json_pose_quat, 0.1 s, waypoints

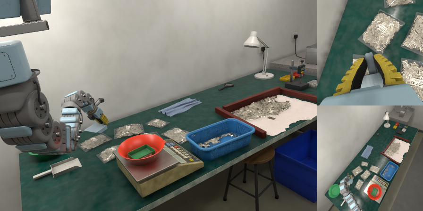R 508 644 871, 44 23 -87, 47 -88 1, 18. Base. Camera 147 -759 1503, 44 81 -37, 84 -52 -13
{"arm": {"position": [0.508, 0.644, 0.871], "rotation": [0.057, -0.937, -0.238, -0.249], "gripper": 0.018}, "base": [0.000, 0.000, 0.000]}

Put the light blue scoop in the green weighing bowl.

{"arm": {"position": [0.508, 0.644, 0.842], "rotation": [0.056, -0.937, -0.238, -0.249], "gripper": 0.013}}
